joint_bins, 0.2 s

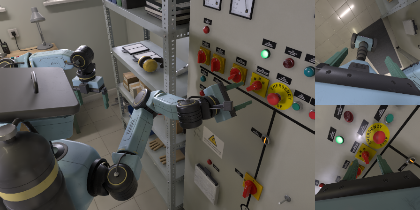R joints 106 -3 48 128 139 92 -25, 278 -589 1404, 69 -72 0, -51 -49 -71, 55. L joints 139 11 -91 90 -42 97 -98, 292 -13 1271, 0 0 -100, 0 -100 0, 110. Torso joints 276. Camera -426 -518 1827, 78 25 -57, 27 -96 -4

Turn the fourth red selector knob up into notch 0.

125 129 134 118 135 120 132 127 128 128 128 127 128 128 128 255 128
